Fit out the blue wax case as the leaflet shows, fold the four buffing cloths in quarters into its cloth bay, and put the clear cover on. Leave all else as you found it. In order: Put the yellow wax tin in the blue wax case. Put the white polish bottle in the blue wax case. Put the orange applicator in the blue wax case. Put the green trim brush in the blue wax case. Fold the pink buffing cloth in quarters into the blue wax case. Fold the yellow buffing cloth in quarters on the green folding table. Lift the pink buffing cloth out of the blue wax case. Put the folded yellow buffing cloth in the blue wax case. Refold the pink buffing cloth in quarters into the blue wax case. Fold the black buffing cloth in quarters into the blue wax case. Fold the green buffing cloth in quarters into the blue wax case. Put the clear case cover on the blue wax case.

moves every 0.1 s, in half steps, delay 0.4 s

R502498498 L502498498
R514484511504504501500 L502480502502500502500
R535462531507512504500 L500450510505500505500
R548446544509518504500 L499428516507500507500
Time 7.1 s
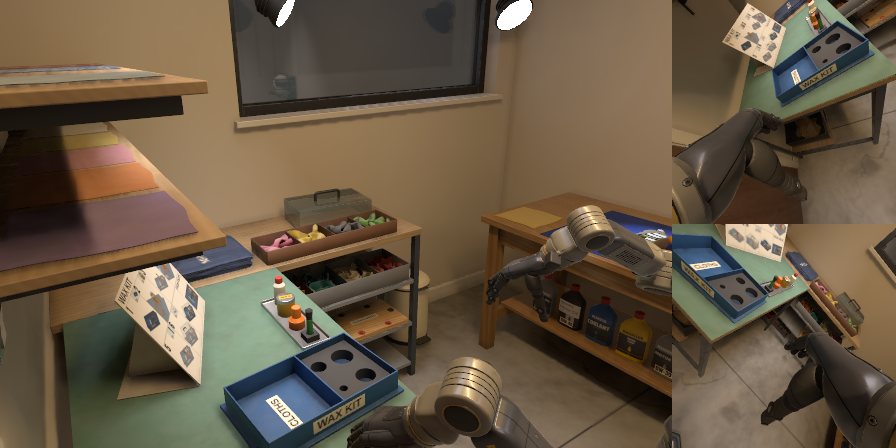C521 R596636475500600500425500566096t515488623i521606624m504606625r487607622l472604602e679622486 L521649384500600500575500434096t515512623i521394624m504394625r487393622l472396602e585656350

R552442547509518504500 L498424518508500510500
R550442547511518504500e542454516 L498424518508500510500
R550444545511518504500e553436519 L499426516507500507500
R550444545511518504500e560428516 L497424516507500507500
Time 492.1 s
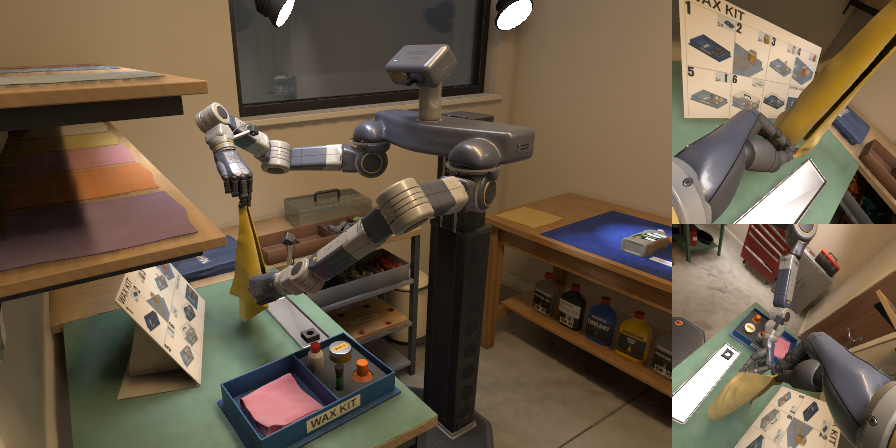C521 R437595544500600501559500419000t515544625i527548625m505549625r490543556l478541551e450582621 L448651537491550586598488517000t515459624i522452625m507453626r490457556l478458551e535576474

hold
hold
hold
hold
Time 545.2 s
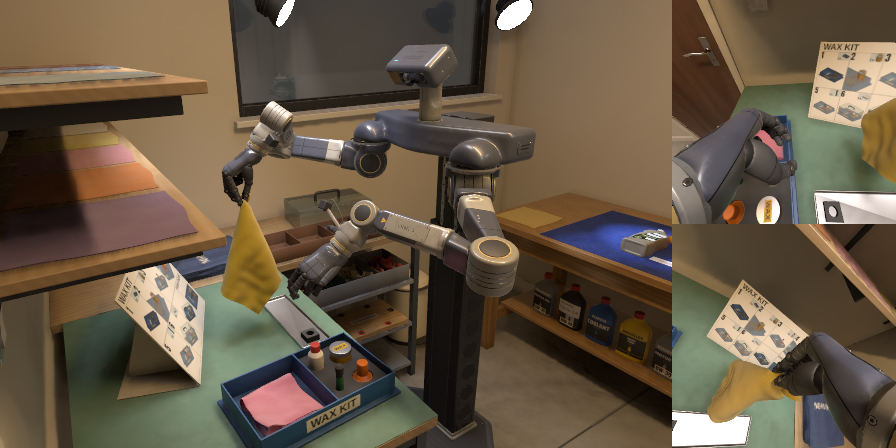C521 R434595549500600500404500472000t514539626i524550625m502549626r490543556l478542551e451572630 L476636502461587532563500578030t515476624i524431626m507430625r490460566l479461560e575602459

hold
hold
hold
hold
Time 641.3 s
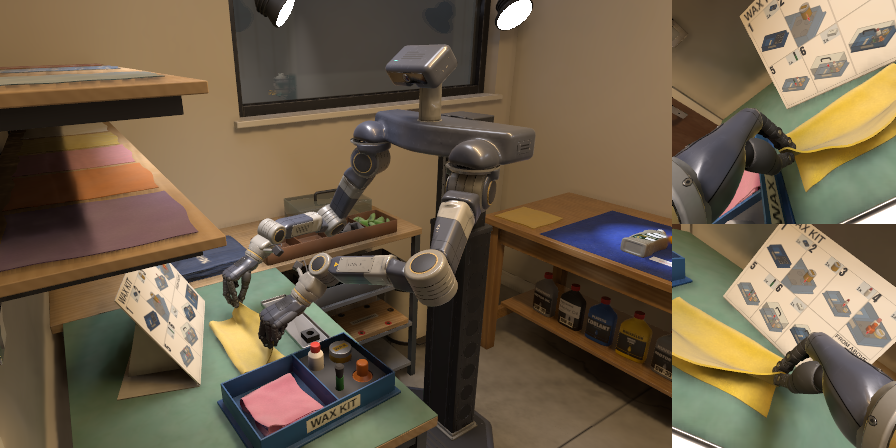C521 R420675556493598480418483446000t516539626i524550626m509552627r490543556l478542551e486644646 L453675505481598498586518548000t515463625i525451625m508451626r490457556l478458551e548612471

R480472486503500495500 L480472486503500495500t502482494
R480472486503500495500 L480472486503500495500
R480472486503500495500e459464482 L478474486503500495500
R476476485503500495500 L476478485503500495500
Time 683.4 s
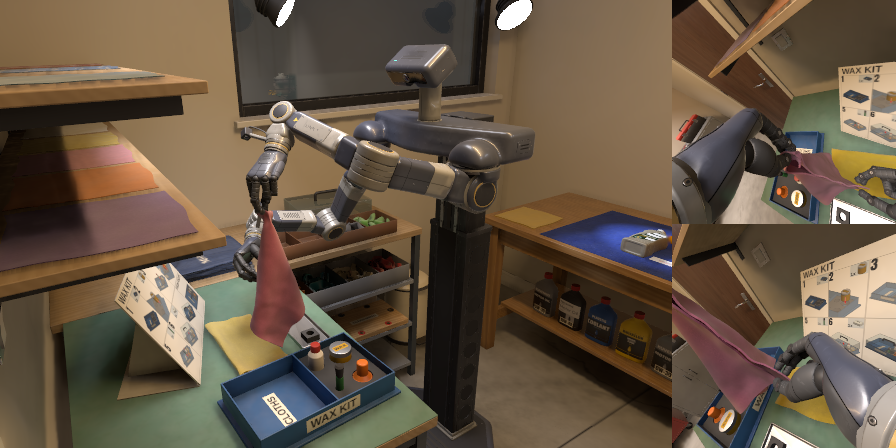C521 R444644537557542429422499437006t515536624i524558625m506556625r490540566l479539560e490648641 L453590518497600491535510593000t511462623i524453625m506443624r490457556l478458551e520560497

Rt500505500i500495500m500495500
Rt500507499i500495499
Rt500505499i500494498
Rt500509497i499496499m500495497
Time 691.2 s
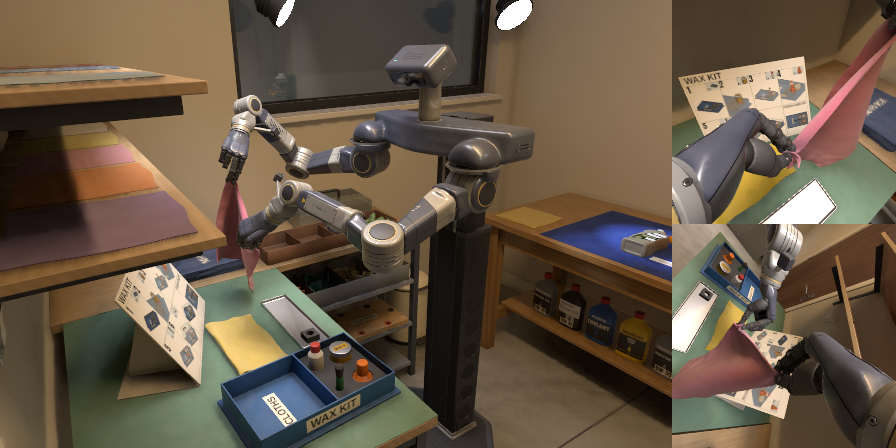C521 R418591592458590487527498404000t515541625i524551626m507549626r490543556l478542551e465597663 L436631561485584552596499529000t511462624i525453625m506443624r490457556l478458551e525604487

hold
L502502502
hold
L504500499
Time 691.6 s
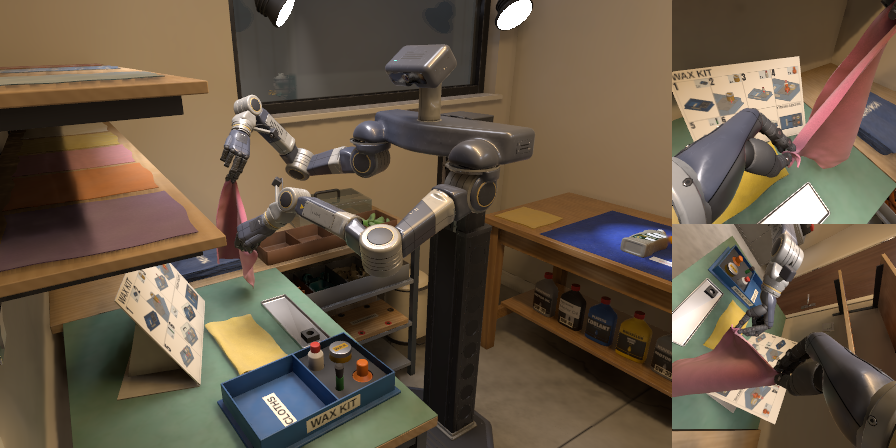C521 R418590592454587482536500407000t516541625i524551626m507549626r490543556l478542551e465598663 L434634565484582555596500528000t511462624i525453625m506443624r490457556l478458551e524607490

hold
hold
hold
hold
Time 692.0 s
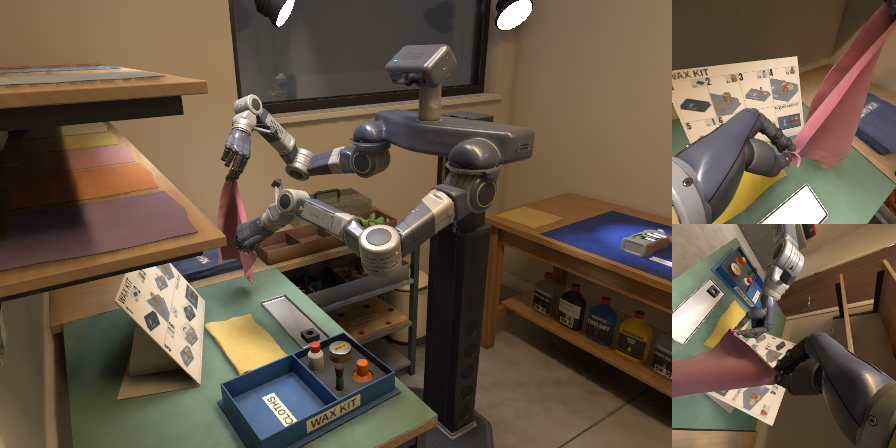C521 R418590592454587482536500407000t516541625i524551626m507549626r490543556l478542551e465598663 L434635565484582555596500528000t511462624i525453625m506443624r490457556l478458551e524607490

Lt505485494i497507497m500504498l500500501
Lt504500499i500492501m500493501r500500503
Lt504518501i500474502m500481502r501504506l501502505
Lt503525501i500470500m500478501r501504507l501503507
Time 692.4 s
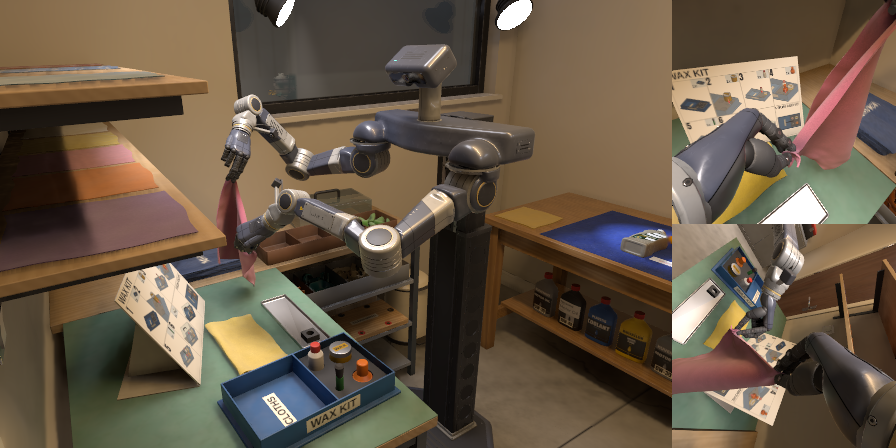C521 R418590592454587482536500407000t516541625i524551626m507549626r490543556l478542551e465598663 L434635565484582555596500528000t511462624i525453625m506443624r490457556l478458551e524607490

Lt502525501i498473499r500502507l501502506
Lt500513500i499487499l500501504
Lt500504500i499496500m500498500r500500502
Lr500500501
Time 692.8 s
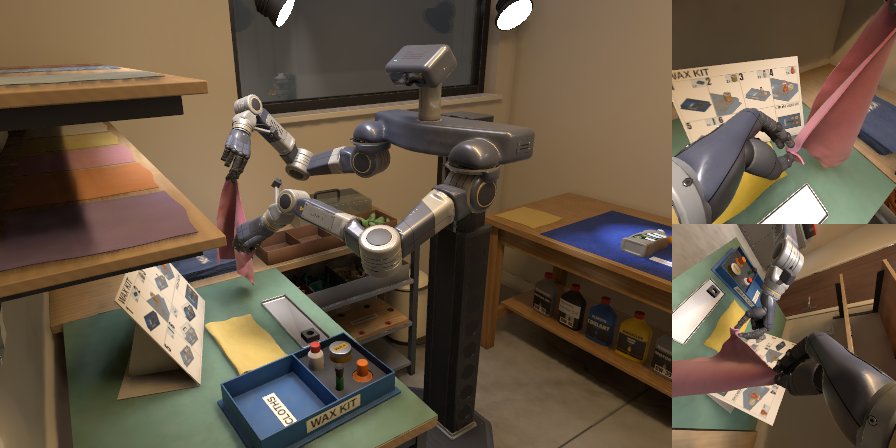C521 R418589592454587482536500407000t516541625i524551626m507549626r490543556l478542551e465598663 L434635565484582555596500528031t515475624i525432627m506427625r490460562l478460555e524607490

hold
hold
hold
hold
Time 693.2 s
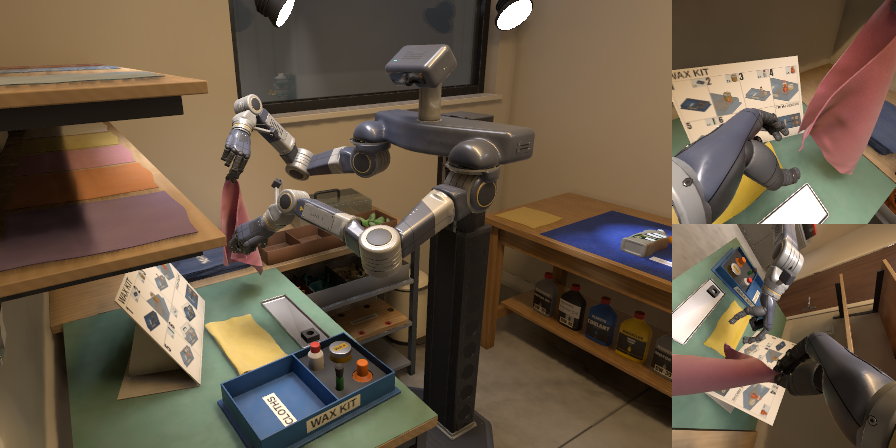C521 R418589592454587482536500407000t516541625i524551626m507549626r490543556l478542551e465598663 L434635565484582555596500528053t515487624i524419626m506420625r490460566l478461559e524607490

hold
hold
hold
hold
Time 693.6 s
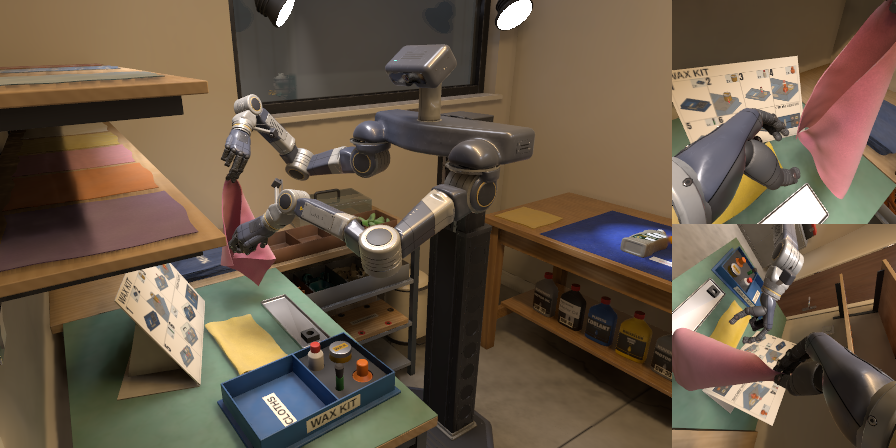C521 R418590592454587482536500407000t516541625i524551626m507549626r490543556l478542551e465598663 L434635565484582555596500528052t515487624i523419626m506420625r490460566l478461559e524607490

hold
hold
hold
hold
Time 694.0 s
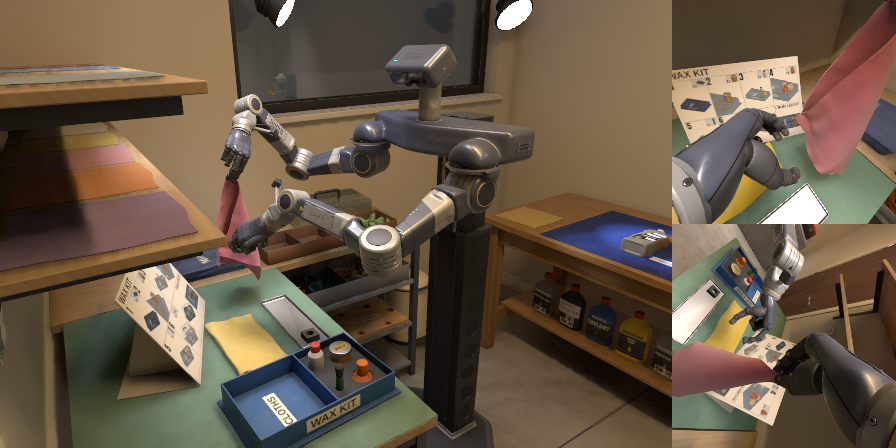C521 R418590592454587482536500407000t516541625i524551626m507549626r490543556l478542551e465598663 L434635565484582555596500528052t515487624i523419626m506420625r490460566l478461559e524607490

hold
hold
hold
hold
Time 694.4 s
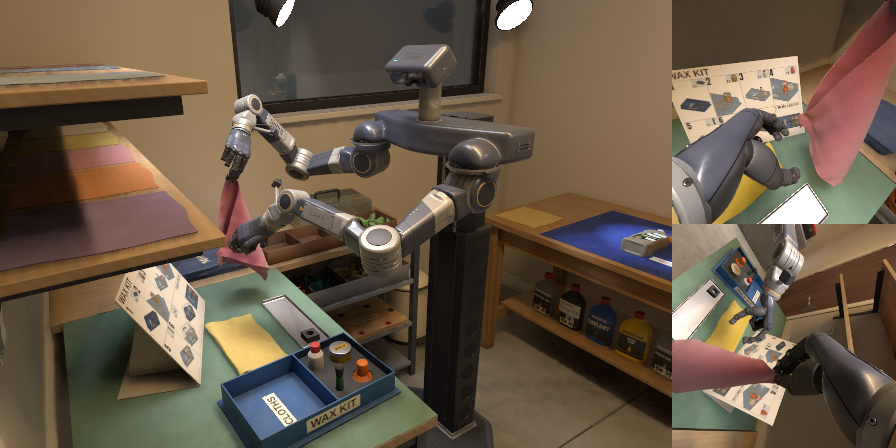C521 R418590592454587482536500407000t516541625i524551626m507549626r490543556l478542551e465598663 L434635565484582555596500528052t515487624i523419626m506420625r490460566l478461559e524607490

hold
hold
hold
hold
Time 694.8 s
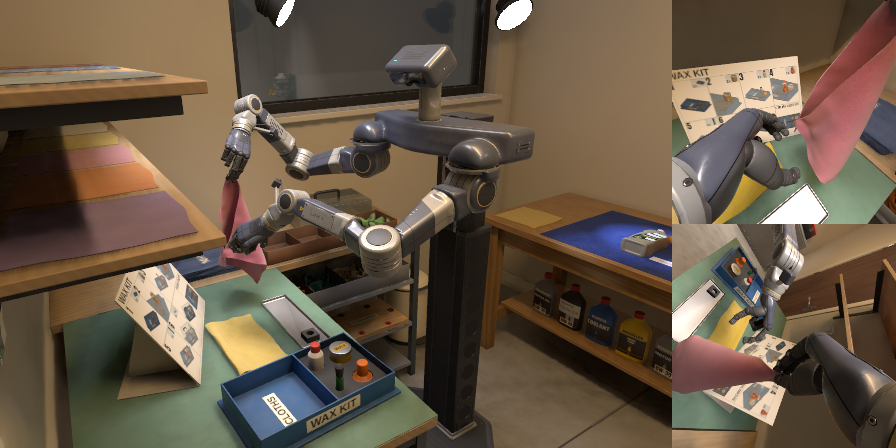C521 R418590592454587482536500407000t516541625i524551626m507549626r490543556l478542551e465598663 L434635565484582555596500528052t515487624i523419626m506420625r490460566l478461559e524607490

hold
hold
hold
hold
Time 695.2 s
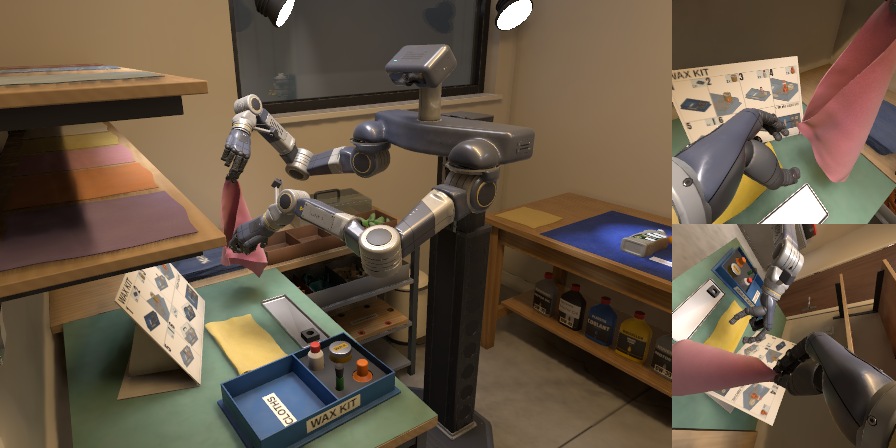C521 R418590592454587482536500407000t516541625i524551626m507549626r490543556l478542551e465598663 L434635565484582555596500528052t515487624i523419626m506420625r490460566l478461559e524607490

hold
hold
hold
hold
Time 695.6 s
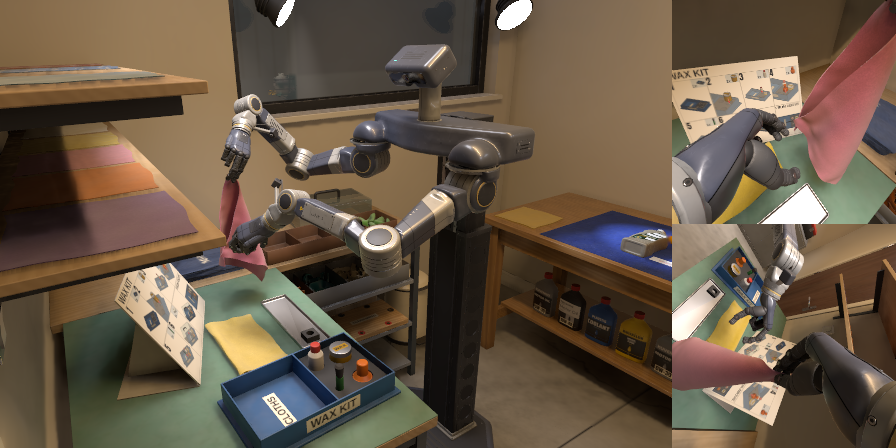C521 R418590592454587482536500407000t516541625i524551626m507549626r490543556l478542551e465598663 L434635565484582555596500528052t515487624i523419626m506420625r490460566l478461559e524607490

hold
hold
hold
hold
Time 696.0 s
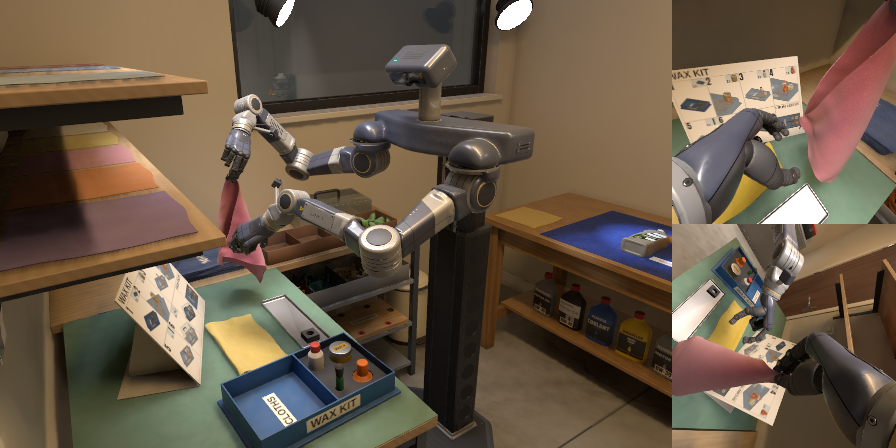C521 R418590592454587482536500407000t516541625i524551626m507549626r490543556l478542551e465598663 L434635565484582555596500528052t515487624i523419626m506420625r490460566l478461559e524607490

hold
hold
hold
hold
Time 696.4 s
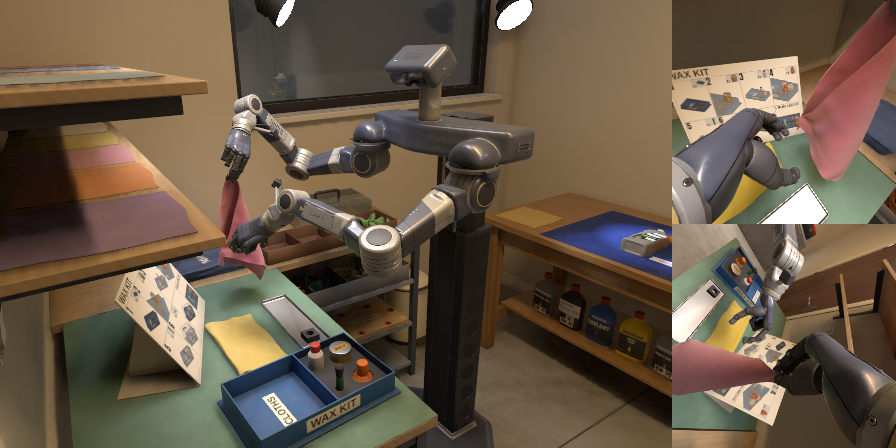C521 R418590592454587482536500407000t516541625i524551626m507549626r490543556l478542551e465598663 L434635565484582555596500528052t515487624i523419626m506420625r490460566l478461559e524607490

hold
hold
hold
hold
